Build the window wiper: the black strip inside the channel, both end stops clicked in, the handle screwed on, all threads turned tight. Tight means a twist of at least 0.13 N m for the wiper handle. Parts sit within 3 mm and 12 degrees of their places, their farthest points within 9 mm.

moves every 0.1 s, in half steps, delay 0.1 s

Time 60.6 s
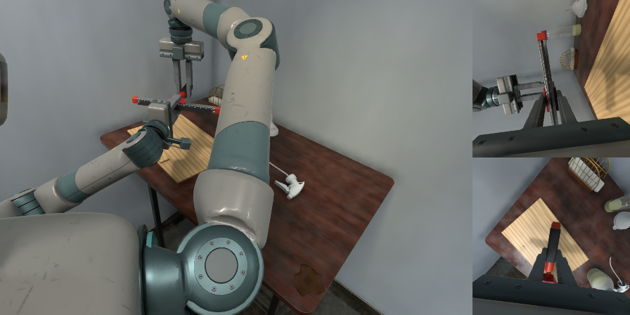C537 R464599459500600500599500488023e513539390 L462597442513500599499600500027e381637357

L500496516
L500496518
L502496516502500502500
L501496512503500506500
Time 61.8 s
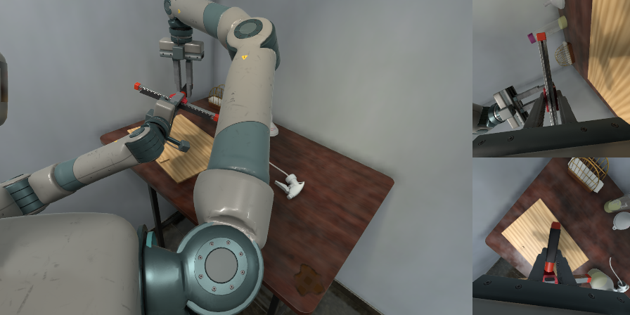C537 R464599459500600500599500488023e514539390 L462596446513500599469595504027e377628361

L497496494505500532500
L497496492504500522500
L497496490
hold
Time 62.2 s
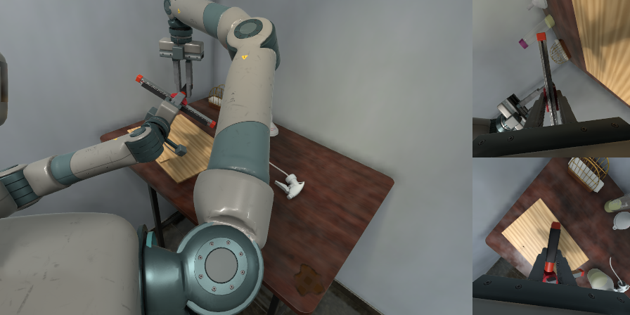C537 R464599459500600500599500488023e514539390 L462597446513500599451587507027e374623363

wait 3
L500496496
R500496498 L500496498
L500498500502500500519
hold
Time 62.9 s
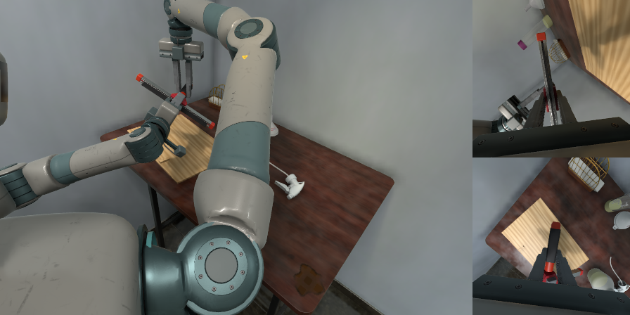C537 R463599459500600500599500488023e514539390 L462597446513500599449586507027e374622363

hold
L498498498
L497498494
L495498472499500492500
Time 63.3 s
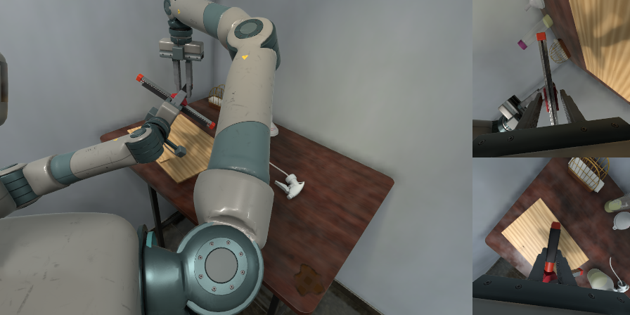C537 R464599459500600500599500488023e514539390 L462597446513499599449586507046e374623363

L490498445498500484500
L481500418497500474500
L470506405495500468500e481556472
L442518426494500460500e460566462
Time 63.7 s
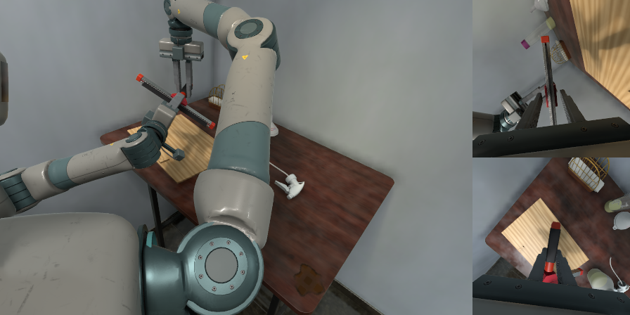C537 R464599459500600500599500488023e514539390 L461597439514499599455589507046e373626362

L419530460493500456500e439572452
L414532501495500454500e434566451
L425524530496500458460
L452502555496498462460
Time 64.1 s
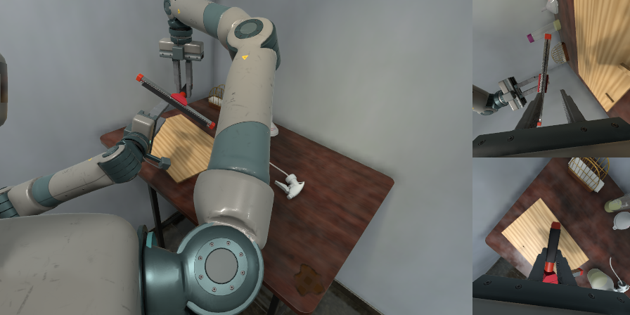C537 R463599459500600500599500488023e514539390 L450601431514500599476597503046e365637355

L475482571497498468463
L497448565498500478500
L509418547499500486500
L532396521
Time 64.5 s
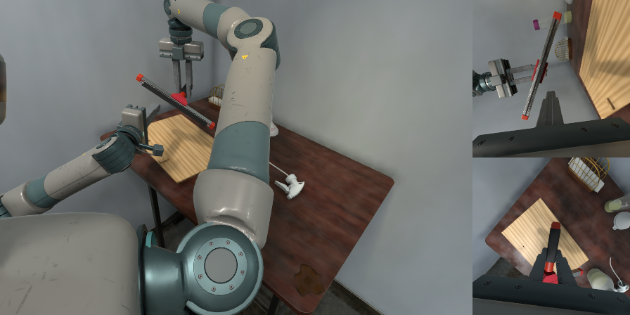C537 R464599459500600500599500488023e514539390 L445600441513500599495600501000e364639353

L559392502500500496500
L591410488e591434543
L613440484e606448533
L625484481
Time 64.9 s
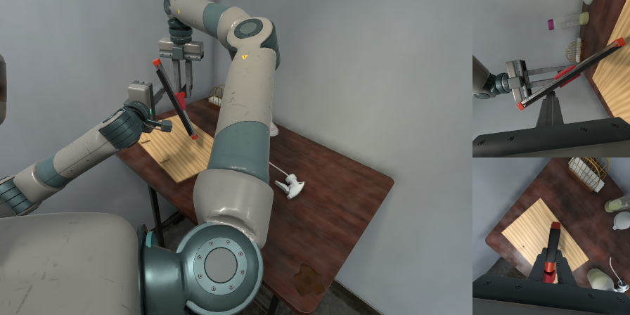C537 R463599459500600500599500488023e514539390 L452584444513500599498600501000e374628361

L623522481
L605564483
L579594486
L541616492
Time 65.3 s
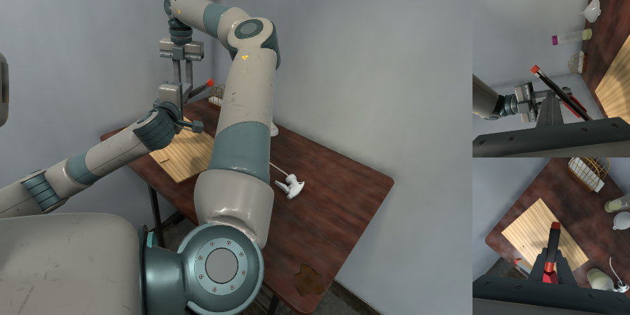C537 R464599459500600500599500488023e514539390 L472585442513500599498600500000e391627362

L502626498e480570464
L460618502e442566466
L422602508
L393568511
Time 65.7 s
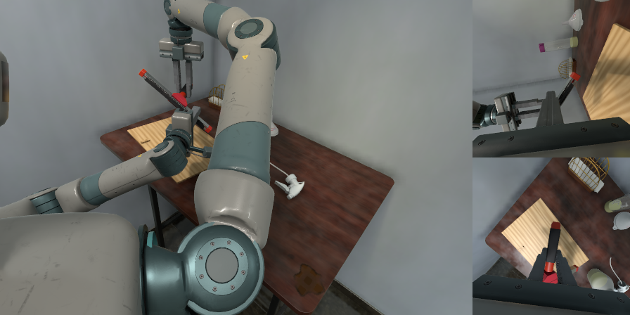C537 R463599459500600500599500488023e514539390 L476604441513499599498600501000e391637357

L377530513
L373484513
L383446512e396468505
L409408510
